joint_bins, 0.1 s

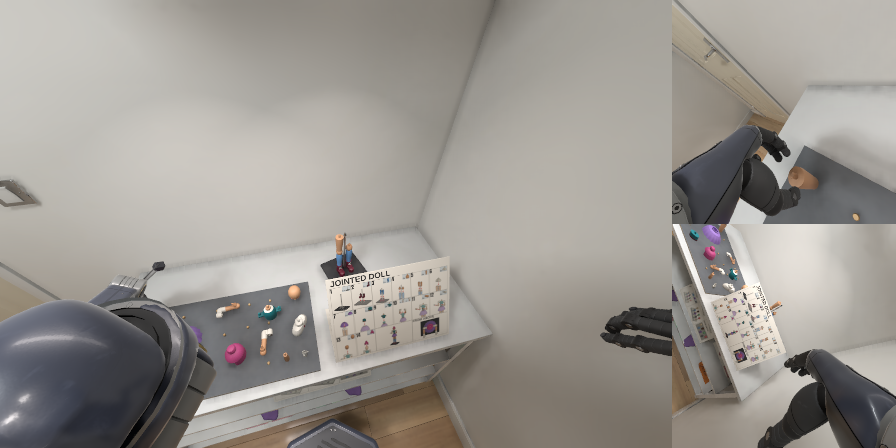R joints 91 66 -45 113 98 -101 -49, 359 -362 495, 30 -17 -94, 51 86 0, 96, tips 15 -12 123, 21 106 124, 4 106 125, -13 107 122, -28 104 102. L joints 97 63 -108 40 43 -37 72, 216 778 110, 0 0 -100, 6 -100 0, 44, tips 15 -17 124, 24 -76 125, 6 -76 125, -10 -40 66, -22 -39 60. Torso joints 721. Base. Camera 109 31 849, 69 27 -68, 36 -93 0

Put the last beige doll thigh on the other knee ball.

128 128 128 128 128 128 128 255 128 128 128 128 128 128 128 128 128 128 128 128 128 128 128 128 128 128 129 126 127 130 116 128 128 128 128 128 128 128 128 128 128 128 128 128 128 128 128 128 128 128
